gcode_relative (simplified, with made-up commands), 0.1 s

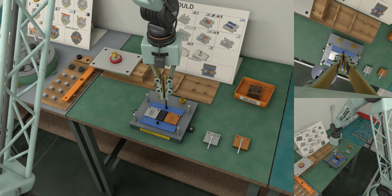R 632 -119 905, 0 0 -100, 25 -97 0, 3. Base. Camera -55 -458 1672, 60 36 -72, 44 -90 -9

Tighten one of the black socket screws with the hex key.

G91 G1 X-0.2 Y0.5 Z0.0 A0.0 B-0.1 C-3.7 S0.0
